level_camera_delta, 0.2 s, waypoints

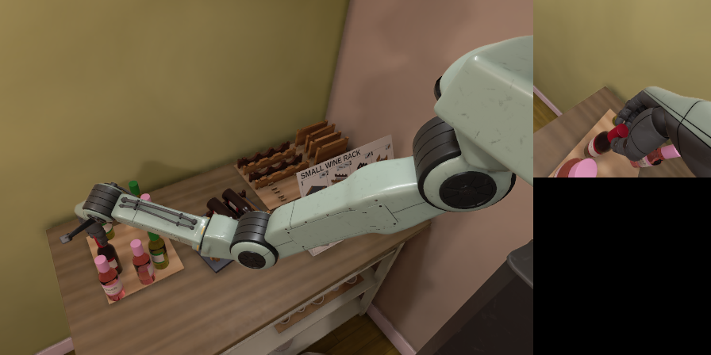R -417 824 587, 0 100 0, -68 0 74, 23, tips 20 34 149, 31 77 150, 8 76 150, -14 52 67. Base. Camera 1012, 4 70 72, 100 -6 0

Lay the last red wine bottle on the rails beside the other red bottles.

R500500500500500500502t500498500i500503500m500503500r500499500
